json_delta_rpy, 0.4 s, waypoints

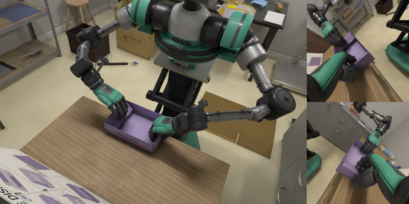R 454 -98 43, -1 15 -99, 0 99 15, 32, tips 15 23 124, 21 71 125, 4 71 125, -12 71 122, -28 73 109. L 456 108 22, 1 0 -100, 10 99 0, 1, tips 15 -46 122, 21 -62 124, 4 -61 124, -12 -59 121, -27 -61 109. Base. Camera 922 256 688, -65 -28 -71, -47 88 8

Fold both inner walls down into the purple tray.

{"right": {"position": {"x": 2.0, "y": -8.0, "z": -18.0}, "rotation": {"roll": -8.5, "pitch": -0.2, "yaw": 5.8}, "thumb": {"thumb_x": 0.1, "thumb_y": -0.2, "thumb_z": 0.0}, "index": {"index_x": 0.3, "index_y": 0.5, "index_z": 0.2}, "middle": {"middle_x": 0.8, "middle_y": 0.2, "middle_z": 0.3}, "ring": {"ring_x": 0.0, "ring_y": -0.1, "ring_z": 0.0}, "little": {"little_x": -0.1, "little_y": 0.1, "little_z": 0.0}}, "left": {"position": {"x": -0.2, "y": -0.4, "z": 1.0}, "rotation": {"roll": -0.1, "pitch": 0.0, "yaw": 0.3}, "grip": 0.00, "thumb": {"thumb_x": 3.0, "thumb_y": -19.0, "thumb_z": -9.3}, "index": {"index_x": -0.5, "index_y": 12.7, "index_z": -4.8}, "middle": {"middle_x": 0.4, "middle_y": 4.8, "middle_z": -2.5}, "ring": {"ring_x": -0.1, "ring_y": 2.3, "ring_z": -0.9}, "little": {"little_x": -0.1, "little_y": -0.4, "little_z": 0.0}}, "base": {"forward": 0.1, "left": -0.3, "turn_left": 0.0}}
